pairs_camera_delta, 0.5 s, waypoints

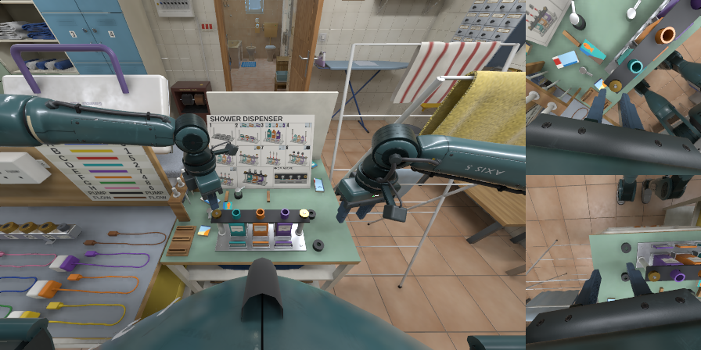R 222 102 442, 0 72 69, -98 13 -14, 46. L -140 71 485, 0 73 68, 49 60 -63, 26. Base. Head 0 44. Camera 564, 0 -72 -69

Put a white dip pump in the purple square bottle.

R: position x=+0 y=+0 z=+0 | L: position x=-15 y=-9 z=+2 rotation rx=+1.7 ry=-38.5 rz=-36.4 | base forward=+0 left=+0 turn_left=+0.0
